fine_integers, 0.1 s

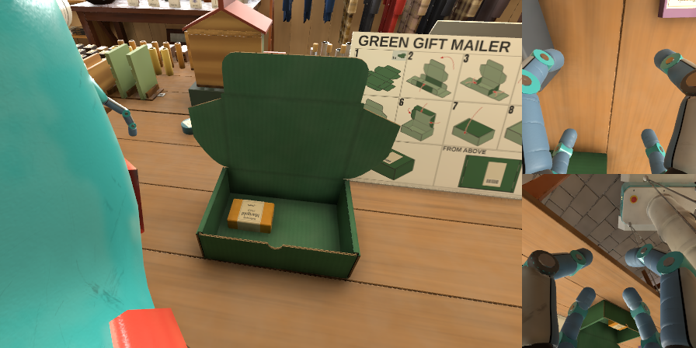R 329 -215 209, -1 21 -98, -71 69 15, 45, tips 0 -29 124, 29 0 123, 0 29 123, -29 0 123. L 102 573 114, -1 -1 -100, -10 100 0, 104, tips 0 59 123, 59 0 123, 0 -59 123, -59 0 123. Base. Head 55 42. Camera 123 68 394, 43 61 -67, 82 -57 0
32894,-21547,20894,-11780,28168,2958,4451,0,-2907,12352,2880,0,12312,0,2885,12338,-2855,0,12333,10195,57333,11444,1519,-31239,85,10410,0,5890,12325,5870,0,12337,0,-5860,12322,-5930,0,12333,0,0,0,9604,7348

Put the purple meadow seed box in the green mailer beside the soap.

32920,-21549,20886,-11779,28175,2956,4465,0,-2916,12350,2889,0,12307,0,2842,12306,-2900,0,12303,9507,61515,11334,1658,-31281,-22,10466,0,5960,12322,5928,0,12304,0,-5945,12290,-5986,0,12328,-24,3,0,9601,7347
